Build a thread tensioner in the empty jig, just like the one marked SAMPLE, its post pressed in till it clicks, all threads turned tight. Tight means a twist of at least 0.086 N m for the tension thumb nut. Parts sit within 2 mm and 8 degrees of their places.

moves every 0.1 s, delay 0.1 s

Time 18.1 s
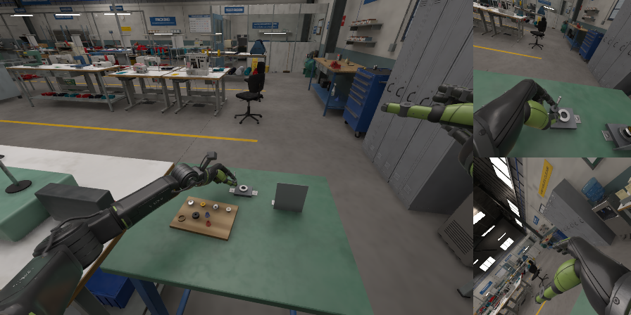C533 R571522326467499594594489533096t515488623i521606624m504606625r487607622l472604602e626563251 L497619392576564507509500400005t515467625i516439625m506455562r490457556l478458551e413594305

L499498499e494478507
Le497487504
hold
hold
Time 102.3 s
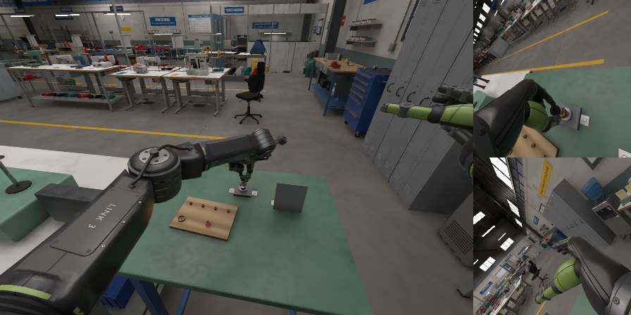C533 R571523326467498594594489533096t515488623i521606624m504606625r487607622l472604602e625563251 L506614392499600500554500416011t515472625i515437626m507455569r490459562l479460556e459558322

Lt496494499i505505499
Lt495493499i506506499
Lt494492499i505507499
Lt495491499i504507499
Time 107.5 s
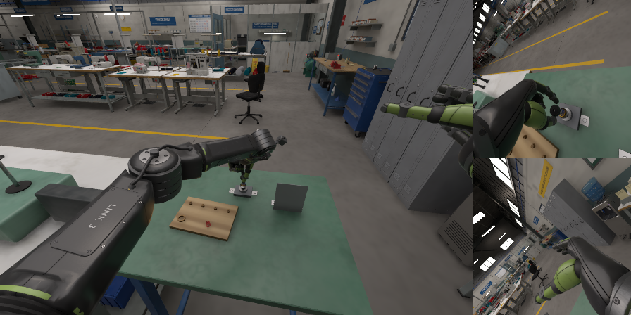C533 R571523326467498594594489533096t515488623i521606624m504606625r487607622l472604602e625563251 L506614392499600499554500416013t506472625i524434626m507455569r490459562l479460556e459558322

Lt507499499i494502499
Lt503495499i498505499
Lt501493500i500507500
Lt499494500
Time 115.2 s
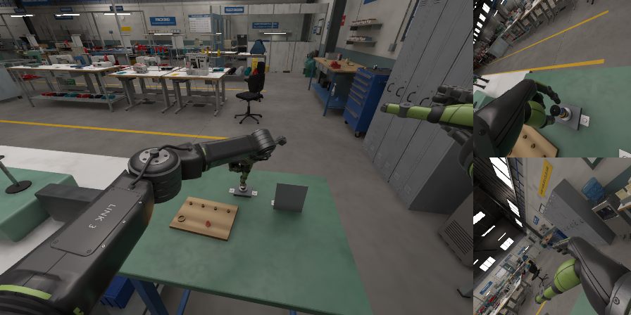C533 R571523326467498594594489533096t515488623i521606624m504606625r487607622l472604602e625563251 L506614392499600499554500416008t502469625i529438625m507455569r490459562l479460556e459558322

Lt510502499i491499499
Lt505497499i496503499
Lt501494499i499506499
Lt500493500i500507500
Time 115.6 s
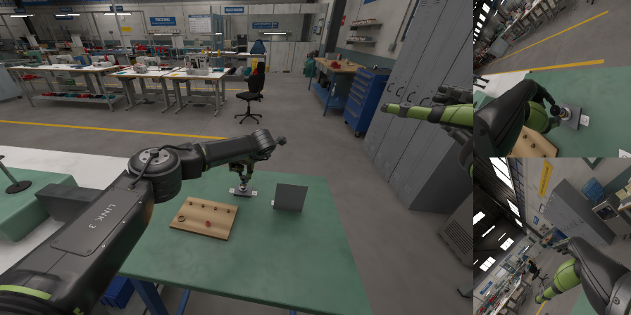C533 R571523326467498594594489533096t515488623i521606624m504606625r487607622l472604602e625563251 L506614392499600499554500416014t515474624i516434625m507455569r490459562l479460556e459558322

Lt499494500i501505500
Lt498495499i502504499
Lt497494499i504505499
Lt495494499i505505499
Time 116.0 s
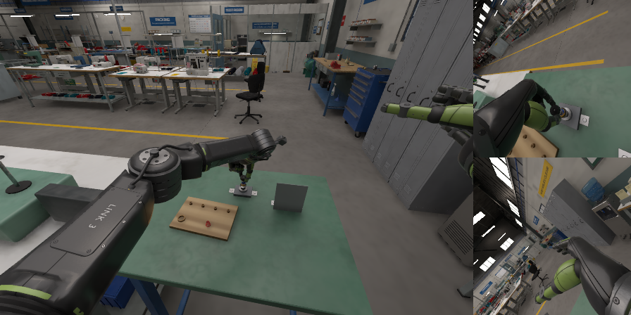C533 R571523326467498594594489533096t515488623i521606624m504606625r487607622l472604602e625563251 L506614392499600500554500416011t515472625i516437626m507455569r490459562l479460556e459558322

Lt494493499i505506499
Lt495492499i505507499
Lt496491499i504507499
Lt497491499i503507499
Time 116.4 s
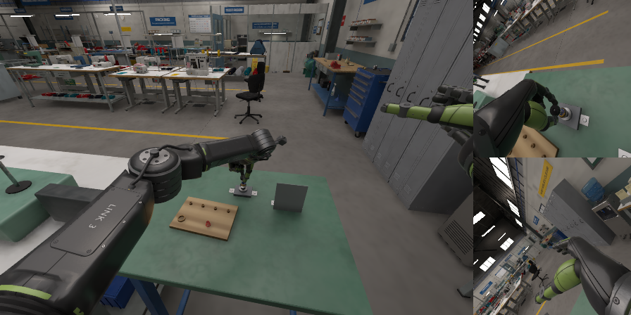C533 R571523326467498594594489533096t515488623i521606624m504606625r487607622l472604602e625563251 L506614392499600499554500416008t507470625i523439626m507455569r490459562l479460556e459558322

Li501506499
Lt496497500i503501500
Lt495500500i504498500
Lt497502500i502496500
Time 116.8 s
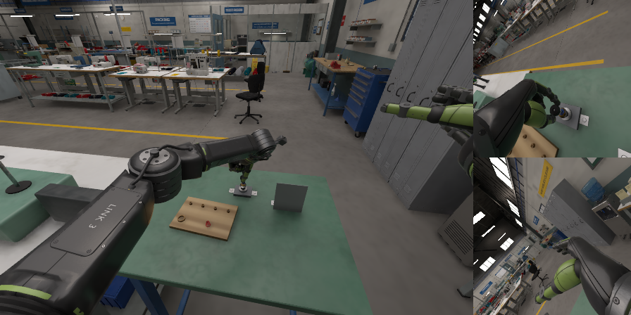C533 R571523326467498594594489533096t515488623i521606624m504606625r487607622l472604602e625563251 L506614392499600500554500416004t502467625i528442626m507455569r490459562l479460556e459558322

Lt503505500i497494500
Lt510507500i490493500
Lt514507500i487494500
Lt512503499i490498499
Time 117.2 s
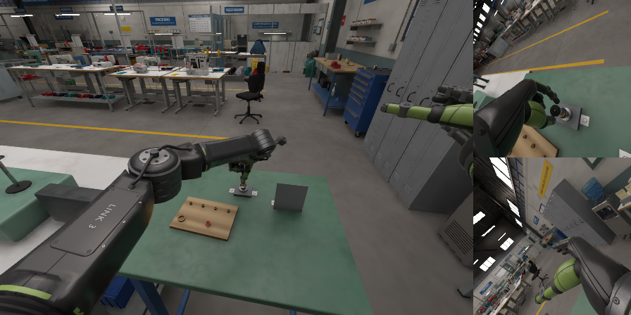C533 R571523326467498594594489533096t515488623i521606624m504606625r487607622l472604602e625563251 L506614392499600499554500416011t504471625i526436626m507455569r490459562l479460556e459558322

Lt507499499i495502499
Lt502495499i498505499
Lt501493500i500507500
Lt499494500
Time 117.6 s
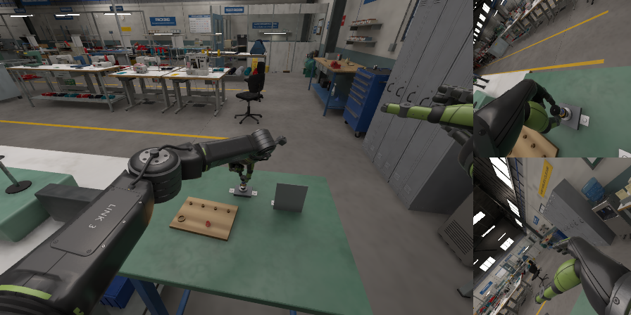C533 R571523326467498594594489533096t515488623i521606624m504606625r487607622l472604602e625563251 L506614392499600499554500416013t515473624i516436625m507455569r490459562l479460556e459558322

hold
Lt498495499i503504499
Lt496494499i504505499
Lt494493499i505506499
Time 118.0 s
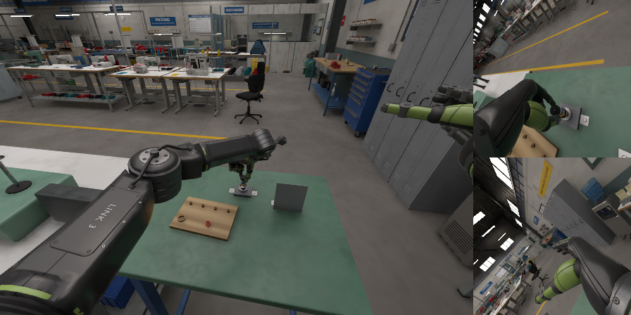C533 R571523326467498594594489533096t515488623i521606624m504606625r487607622l472604602e625563251 L506614392499600500554500416011t514472625i516437626m507455569r490459562l479460556e459558322

Lt494492499i505506499
Lt495491499i505507499
Lt497491499i504507499
Lt498491499i502507499
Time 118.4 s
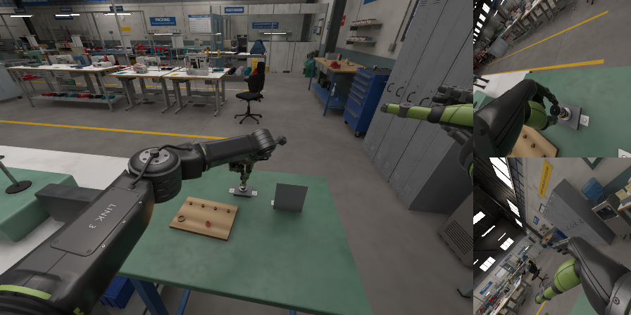C533 R571523326467498594594489533096t515488623i521606624m504606625r487607622l472604602e625563251 L506614392499600500554500416007t506469625i524439626m507455569r490459562l479460556e459558322

Lt497497499i502502499
Lt496500499i504499499
Li504498500
Lt501504500i500495500
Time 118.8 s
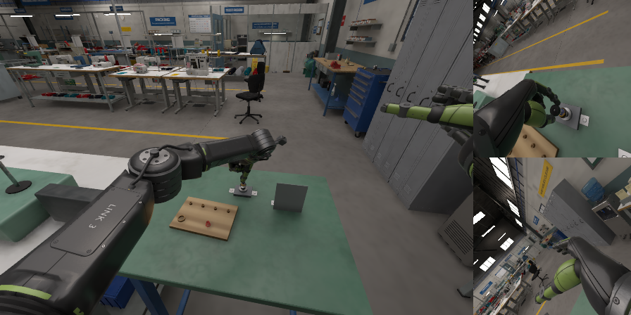C533 R571523326467498594594489533096t515488623i521606624m504606625r487607622l472604602e625563251 L506614392499600499554500416004t501467624i528442626m507455569r490459562l479460556e459558322

Lt507507500i493493500
Lt512507500i487493500
Lt513505500i487495500
Lt508501500i492500500
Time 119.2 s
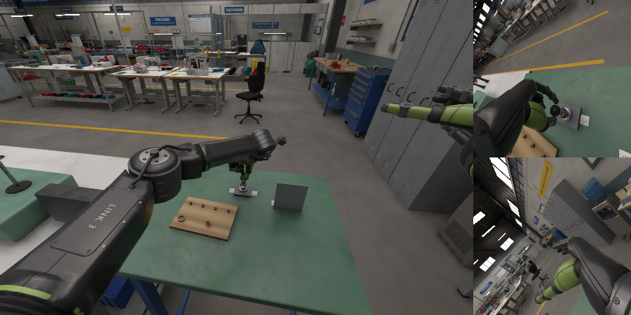C533 R571523326467498594594489533096t515488623i521606624m504606625r487607622l472604602e625563251 L506614392499600499554500416013t507473624i523434626m507455569r490459562l479460556e459558322

Lt504496500i497504500
Lt502493499i500507499
Lt500493499i501507499
hold
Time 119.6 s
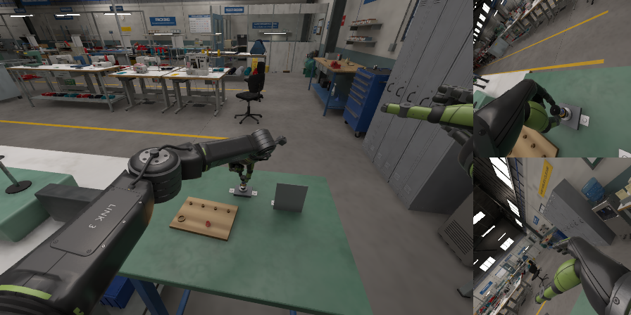C533 R571523326467498594594489533096t515488623i521606624m504606625r487607622l472604602e625563251 L506614392499600499554500416012t515472624i515436626m507455569r490459562l479460556e459558322

Lt498495499i502505499
Lt497494499i504505499
Lt495494499i505505499
Lt494493499i505506499
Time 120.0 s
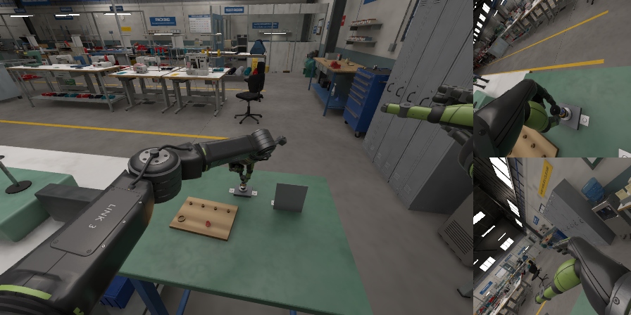C533 R571523326467498594594489533096t515488623i521606624m504606625r487607622l472604602e625563251 L506614392499600499554500416011t513472624i517437626m507455569r490459562l479460556e459558322

Lt495492499i505507499
Lt496491500i504507499
Li503507499
Lt497496500i502503500
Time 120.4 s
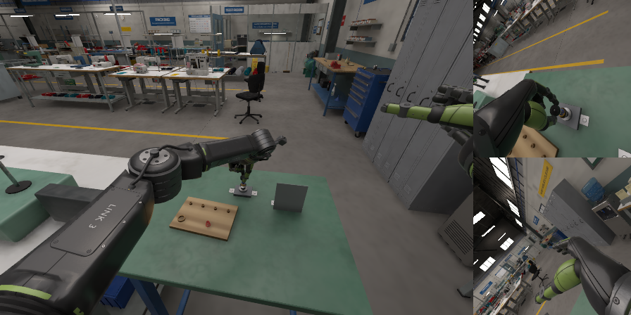C533 R571523326467498594594489533096t515488623i521606624m504606625r487607622l472604602e625563251 L506614392499600499554500416006t505469625i525440626m507455569r490459562l479460556e459558322

Lt496498500i503500500
Lt496500499i504498499
Lt499502499i502496499
Lt505506499i496493500
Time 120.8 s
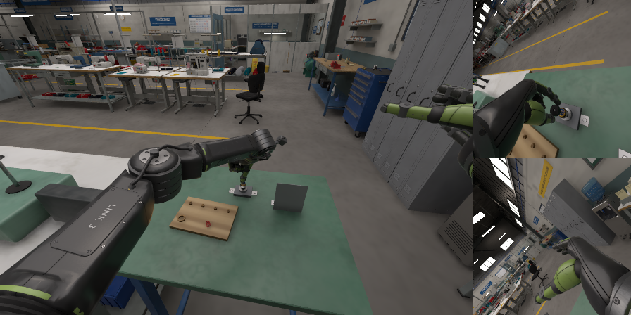C533 R571523326467498594594489533096t515488623i521606624m504606625r487607622l472604602e625563251 L506614392499600499554500416004t500467625i529441626m507455569r490459562l479460556e459558322

Lt511508500i490493500
Lt514507500i487494500
Lt510503500i490499500
Lt506498500i495503500
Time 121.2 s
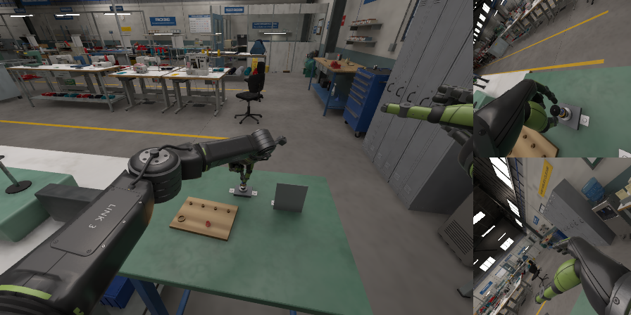C533 R571523326467498594594489533096t515488623i521606624m504606625r487607622l472604602e625563251 L506614392499600499554500416015t510474624i521433625m507455569r490459562l479460556e459558322

Lt502494500i498506500
Lt501493499i500507499
Lt499494499
Lt498494499i502505499
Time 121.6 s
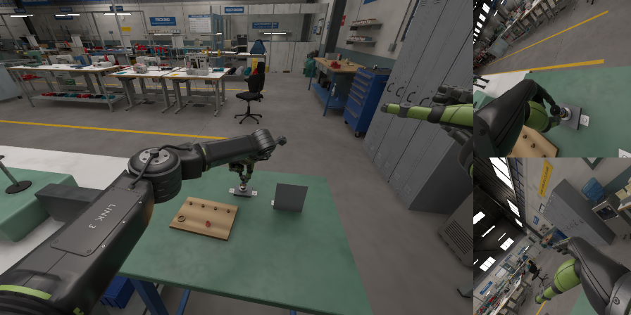C533 R571523326467498594594489533096t515488623i521606624m504606625r487607622l472604602e625563251 L506614392499600499554500416012t515472625i515436626m507455569r490459562l479460556e459558322

Lt497494499i504505499
Lt496494499i505505499
Lt495493499i505506499
Lt495492499i505507499
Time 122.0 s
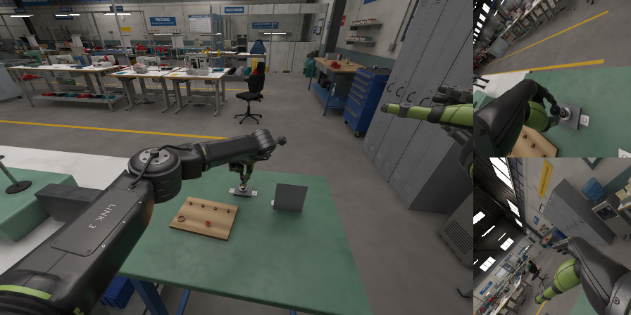C533 R571523326467498594594489533096t515488623i521606624m504606625r487607622l472604602e625563251 L506614392499600499554500416010t511471625i520437626m507455569r490459562l479460556e459558322

Lt495491499i504507499
Lt496491499i503507499
Li501506499
Lt497497500i503501500
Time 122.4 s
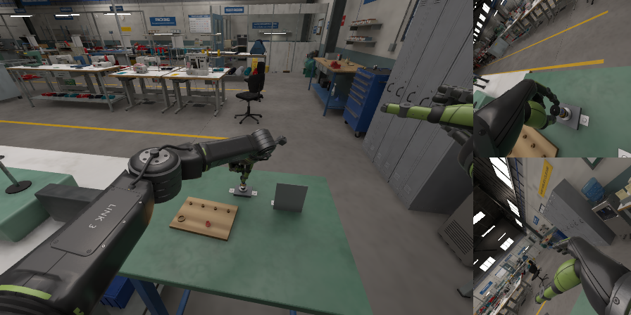C533 R571523326467498594594489533096t515488623i521606624m504606625r487607622l472604602e625563251 L506614392499600499554500416004t503467625i526441626m507455569r490459562l479460556e459558322

Lt496500500i504498500
L498500499t497502500
Lt502505500i499495500
Lt509507500i492493500
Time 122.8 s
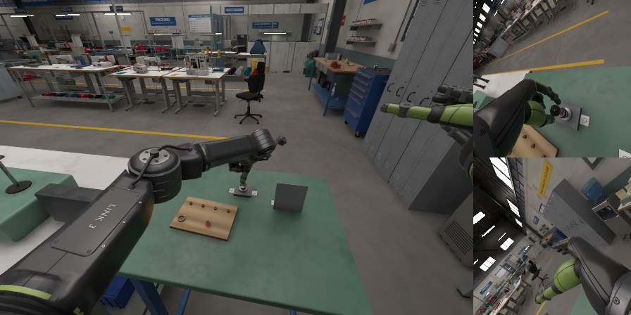C533 R571523326467498594594489533096t515488623i521606624m504606625r487607622l472604602e625563251 L506614392499600499554500416005t499468625i530440626m507455569r490459562l479460556e459558322

Lt513507500i487493500
Lt512504499i488497499
Lt507500499i493501499
Lt503495499i497505499
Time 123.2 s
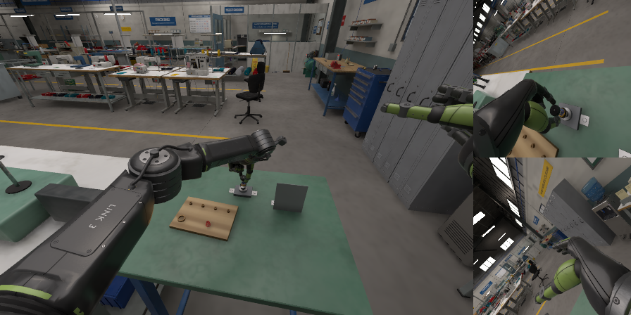C533 R571523326467498594594489533096t515488623i521606624m504606625r487607622l472604602e625563251 L506614392499600499554500416015t513474624i517433625m507455569r490459562l479460556e459558322

Lt501493500i500506500
Lt500494500i501506500
Lt499495499
Lt498495499i503505499
Lt497494499i504505499
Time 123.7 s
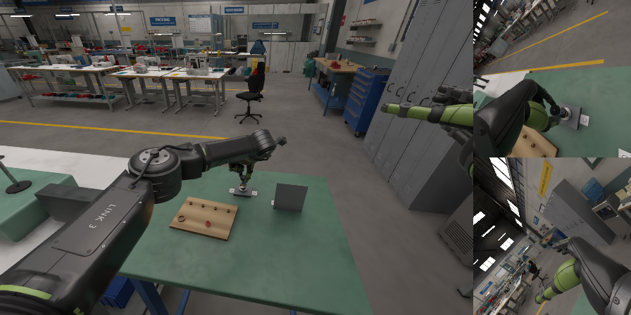C533 R571523326467498594594489533096t515488623i521606624m504606625r487607622l472604602e625563251 L506614392499600500554500416011t514472625i516436626m507455569r490459562l479460556e459558322

Lt495493499i505506499
Lt494492499i505506499
Lt495491499i505507499
Lt496491499i504508498
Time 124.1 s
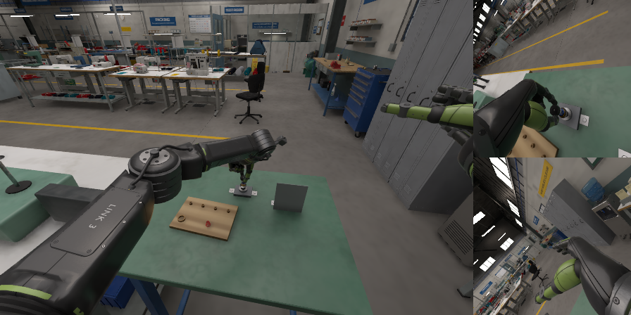C533 R571523326467498594594489533096t515488623i521606624m504606625r487607622l472604602e625563251 L506614392499600500554500416009t508471625i522438626m507455569r490459562l479460556e459558322

Lt498492499
Lt497496500i502502500
Lt496500500i503499500
Lt496501500i504498500
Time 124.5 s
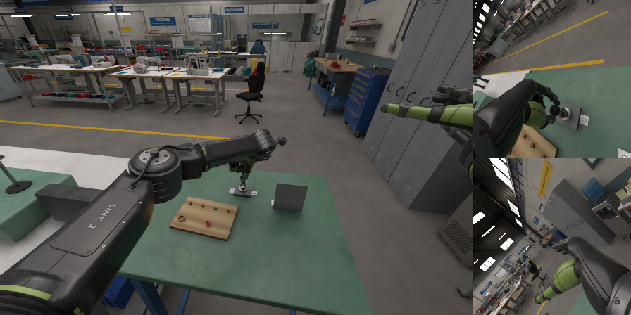C533 R571523326467498594594489533096t515488623i521606624m504606625r487607622l472604602e625563251 L506614392499600499554500416004t502467625i527442626m507455569r490459562l479460556e459558322

Lt500503500i501496500
Lt506506500i495493500
Lt512507500i488493500
Lt514506500i487495500
